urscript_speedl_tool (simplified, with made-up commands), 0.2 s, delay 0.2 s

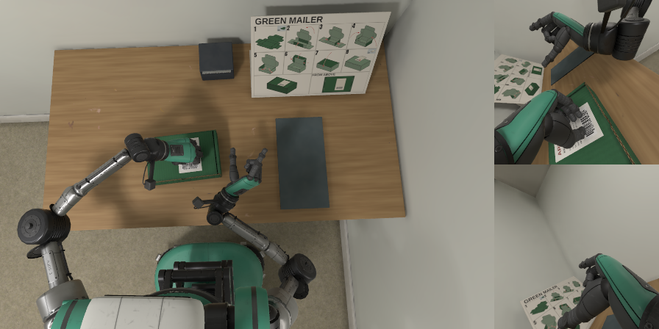R 5 922 207, 15 -6 99, 78 -60 -15, 72, tips 15 -12 123, 15 106 124, 6 43 74, -10 40 66, -21 39 59. L -188 1042 200, 1 100 1, -99 1 -13, 17, tips 15 -31 124, 21 -63 125, 4 -63 125, -12 -64 122, -27 -65 109. Base. Camera 1928, 0 98 18, 100 0 0

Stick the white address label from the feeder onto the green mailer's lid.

right: speedl(in_tool([0.000, 0.000, 0.000, 0.00, 0.00, 0.00]), a=5)
right: rq_move(65)
right: set_thumb([0.000, 0.000, 0.000])
right: set_index([0.000, 0.000, 0.000])
right: set_middle([0.000, 0.000, 0.000])
right: set_ring([0.000, 0.000, 0.000])
right: set_little([0.000, 0.000, 0.000])
left: speedl(in_tool([0.069, -0.001, -0.011, 0.00, 0.00, 0.00]), a=5)
left: rq_move(209)
left: set_thumb([0.000, 0.000, 0.000])
left: set_index([0.000, 0.000, 0.000])
left: set_middle([0.000, 0.000, 0.000])
left: set_ring([0.000, 0.000, 0.000])
left: set_little([0.000, 0.000, 0.000])
set_base([0.000, 0.000, 0.00])
